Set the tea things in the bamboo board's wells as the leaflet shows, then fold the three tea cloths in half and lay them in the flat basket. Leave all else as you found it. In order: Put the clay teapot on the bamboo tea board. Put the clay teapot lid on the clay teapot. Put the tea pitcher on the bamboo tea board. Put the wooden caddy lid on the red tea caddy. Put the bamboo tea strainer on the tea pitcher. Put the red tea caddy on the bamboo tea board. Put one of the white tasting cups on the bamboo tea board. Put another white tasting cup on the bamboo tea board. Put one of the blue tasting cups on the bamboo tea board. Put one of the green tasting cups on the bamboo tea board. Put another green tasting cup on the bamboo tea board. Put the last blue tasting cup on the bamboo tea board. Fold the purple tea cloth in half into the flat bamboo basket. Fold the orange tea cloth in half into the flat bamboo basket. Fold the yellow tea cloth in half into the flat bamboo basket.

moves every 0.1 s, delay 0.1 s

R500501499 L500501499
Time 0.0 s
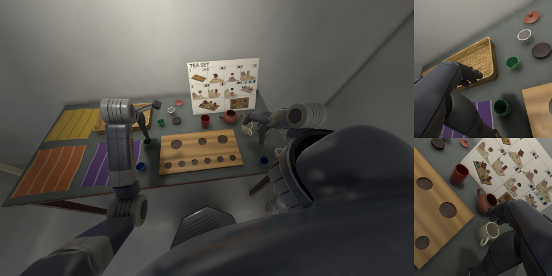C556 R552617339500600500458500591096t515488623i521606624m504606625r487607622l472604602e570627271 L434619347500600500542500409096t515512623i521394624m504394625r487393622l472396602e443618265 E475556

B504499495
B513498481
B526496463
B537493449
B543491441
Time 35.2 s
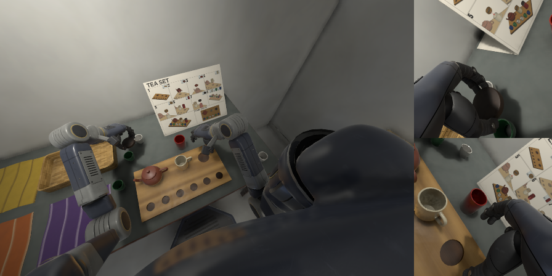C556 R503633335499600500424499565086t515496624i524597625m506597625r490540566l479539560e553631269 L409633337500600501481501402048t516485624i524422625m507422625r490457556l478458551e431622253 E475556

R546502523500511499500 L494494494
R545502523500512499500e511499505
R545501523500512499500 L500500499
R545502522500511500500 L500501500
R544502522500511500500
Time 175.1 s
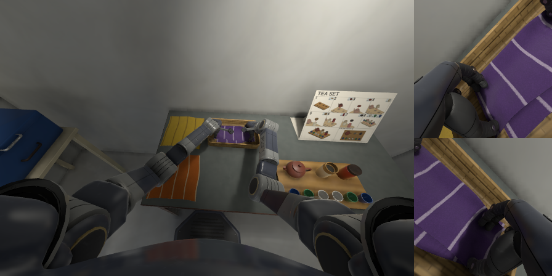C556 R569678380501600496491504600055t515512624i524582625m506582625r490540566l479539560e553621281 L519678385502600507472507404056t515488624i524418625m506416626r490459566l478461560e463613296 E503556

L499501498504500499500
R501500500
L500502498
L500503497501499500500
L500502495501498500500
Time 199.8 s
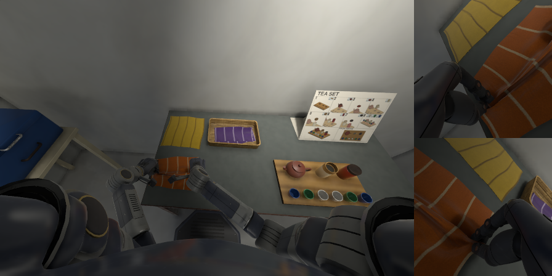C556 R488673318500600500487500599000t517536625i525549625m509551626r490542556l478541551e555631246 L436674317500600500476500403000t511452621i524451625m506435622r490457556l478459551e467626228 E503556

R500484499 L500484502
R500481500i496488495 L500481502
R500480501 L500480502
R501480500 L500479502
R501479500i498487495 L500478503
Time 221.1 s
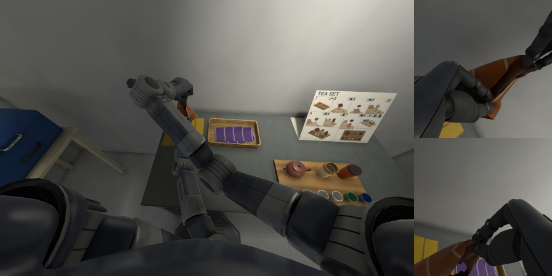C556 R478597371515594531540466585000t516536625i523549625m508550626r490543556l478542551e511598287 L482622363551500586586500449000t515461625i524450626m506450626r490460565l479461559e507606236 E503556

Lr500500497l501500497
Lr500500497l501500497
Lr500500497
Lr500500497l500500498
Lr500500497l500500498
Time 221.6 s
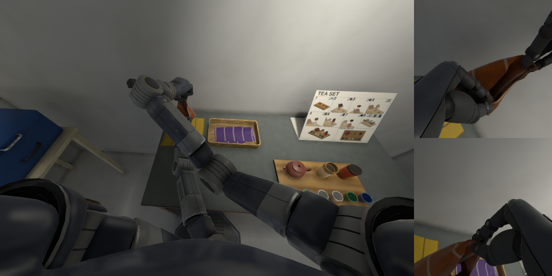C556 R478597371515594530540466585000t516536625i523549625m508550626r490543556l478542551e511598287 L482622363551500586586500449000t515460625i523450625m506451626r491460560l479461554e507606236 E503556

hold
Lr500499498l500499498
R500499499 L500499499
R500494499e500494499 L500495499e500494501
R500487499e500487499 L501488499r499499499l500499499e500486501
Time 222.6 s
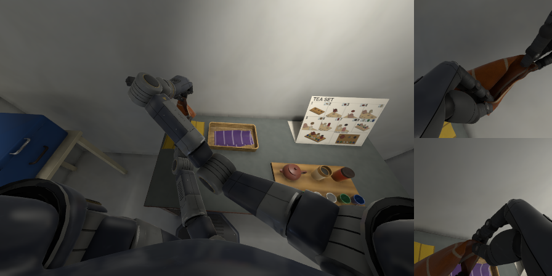C556 R478595371515594531540466585000t516536625i523549625m508550626r490543556l478542551e510597287 L482620363551500586586500449000t515460625i523450625m506451626r490458556l478459551e506606236 E503556

R500481499e500481500 L501481499e500480500
R500481499e500481500 L501481499e500481500
R500481499e500482500 L500482499e500481500
R500482499e500482499 L500482499e500481501
R500482499e501482499 L500482499e500481501
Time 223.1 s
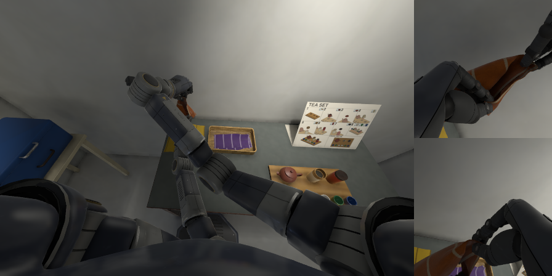C556 R478595371514594531540466585000t516536625i523549625m508550626r490543556l478542551e510597287 L482620363551500586586500449000t515460625i523450625m506451626r490457556l478458551e506606236 E503556

R500482499e501482500 L500482499e500481500
R501482499e501482500 L500483499e500481500
R501485499e501483498 L500486499e501480502
R500492499e502488498 L500492499e501483503
hold
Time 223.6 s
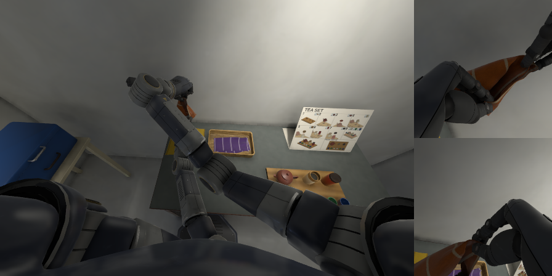C556 R478597371514594531540466585000t516536625i523549625m508550626r490543556l478542551e511598287 L482622363551500586586500449000t515460625i523450625m506451626r490457556l478458551e507606236 E503556

hold
hold
hold
R500499498
hold
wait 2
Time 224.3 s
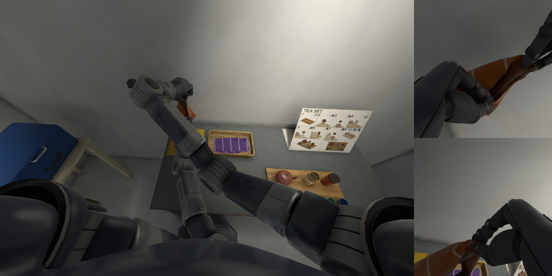C556 R478597371515594531540466585000t516536625i523549625m508550626r490543556l478542551e511598287 L482622363551500586586500449000t515460625i523451625m506451626r490457556l478458551e507606236 E503556

hold
hold
R501502503
R502506507
R503509511
R503509512501500500500
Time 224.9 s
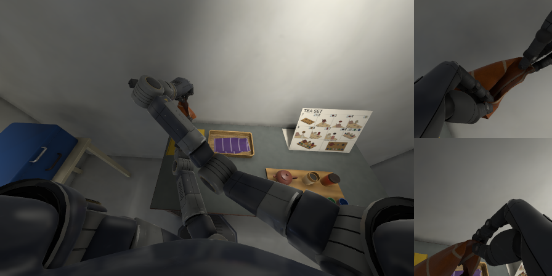C556 R479599374515594531540466585000t516536625i523549625m508550626r490543556l478542551e512597288 L482622363551500586586500449000t515460625i523451625m506451626r490457556l478458551e507606236 E503556

R503508510
R502506507t501524491i497489495
R501504504t500515495i499498499m498497497r500499502l500499501
Rt499496499i502516502m499512500r500499504l501499503
Rt499482500i501524501m499520500r500496507l501498507
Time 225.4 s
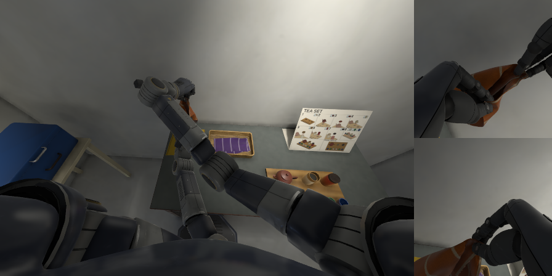C556 R479602378515594531540466585000t516537625i524551626m508551625r490543557l478541551e512597289 L482622363551500586586500449000t515460625i523451625m506451626r490457556l478458551e507606236 E503556

Rt499478500i500522500m499524500r500498508l501499505
R500500498t499483500i499515498
Rt500493500l500500502
Rt500499500
Ri500501500r500500501l500500502
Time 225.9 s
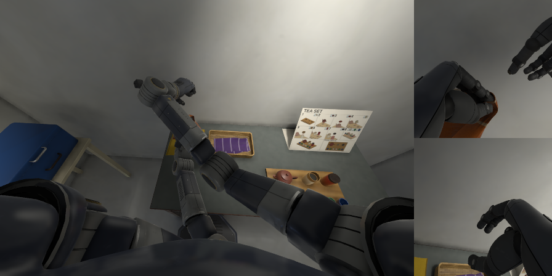C556 R479602378515594531540466585046t515516624i524577625m507577625r490540566l478539558e512597289 L482622363551500586586500449000t515460625i523451625m506451626r490457556l478458551e507606236 E503556

hold
hold
hold
R501500499500499500500
R505500498500498500500
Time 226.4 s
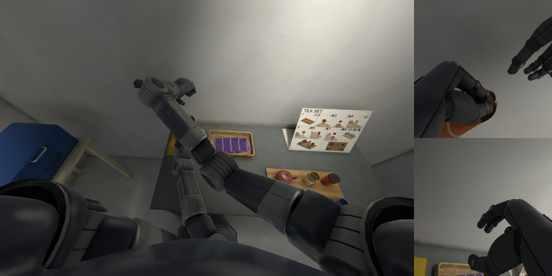C556 R479602378514594531540466585045t515517624i524577625m507577625r490540566l478540559e512597289 L482622363551500586586500449000t515460625i523451625m506451626r490457556l478458551e507606236 E503556

R511499497500496500500
R520497495500493500500
R527496494500490500500
R534495493500487500500
R539493492500485500500
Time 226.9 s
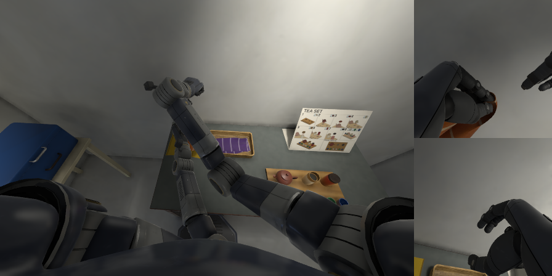C556 R491600376509594533526466590045t515517624i524577625m507577625r490540566l478540559e521607286 L482622363551500586586500449000t515460625i523451625m506451626r490457556l478458551e507606236 E503556

R543493491500484500500
R543493491500484501500
R543497490500484503500 L499501499500502501500
R542502488501486505500 L498501499500505501500
R533512487501490509500 L496501500499508501500
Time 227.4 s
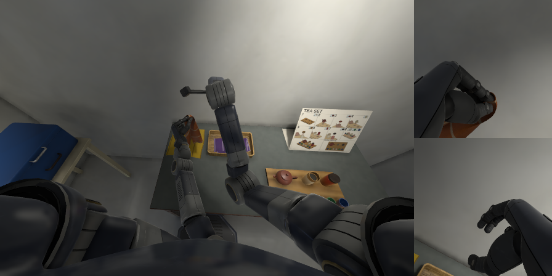C556 R514598371495594535501465594045t515517624i524577625m507577625r490540566l478540559e535618281 L481622363554501584584500446000t515460625i523451625m506451626r490457556l478458551e502609235 E503556

R523521487500495513500 L494501501498510502500
R514525488500499515500 L492500503499512503500e442535495
R507525490500502515500 L491498504499513503500t502476490e454525505
R505527491499502515500 L491500504498515503500e466517511
R506529490499502516500 L492501504497516503500
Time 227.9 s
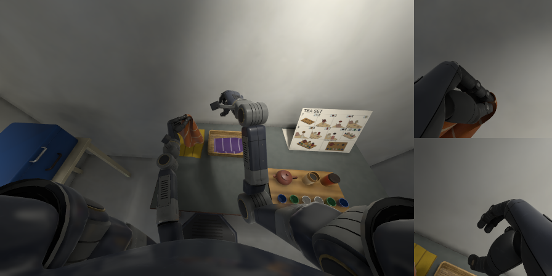C556 R521610365470589534507466594045t515517624i524577625m507577625r490540566l478540559e545627267 L478622364572506570569503428000t515460625i523450625m506451626r490457556l478458551e477625234 E503556

R507529489500502516500 L491502504497516503500
R507529489500502516500 L491502504497516503500
R506529489499502516500 L491501504497516503500
R505530489499502516500 L491500504498516503500
R505530490500502516500 L492501504498517504500
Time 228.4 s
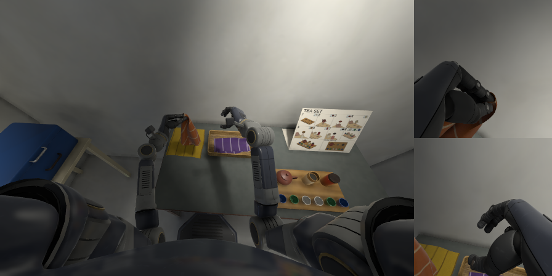C556 R523625360446576535520472594045t515517624i524577625m507577625r490540566l478540559e553631249 L474623366588514544545502410000t515460625i523450626m506451626r490457556l478458551e453631244 E503556

R506529490500502516500 L493501504498516505500
R506529489500501516500 L494499503498514507500
R506530489500501516500 L496497502499513509500
R506530489500501517500 L499496500500510512500
R505530489500501517500 L501496498501507514500e476492511
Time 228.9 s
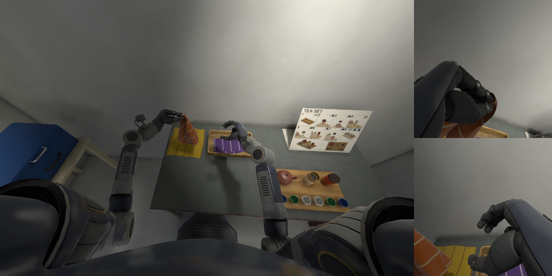C556 R525640355426556536530480593045t515517624i524577625m507577625r490540566l478540559e558630235 L472623367593529520520504402000t515460625i523450625m506451626r490457556l478458551e429627255 E503556

R506529489500501516500 L504495497502504516500
R505529489500501516500 L504495497503503516500
R505530489500501517500 L505494497503503516500
R505530490500501517500 L505494497503503516500
R505529490500501516500 L505495496502503516500
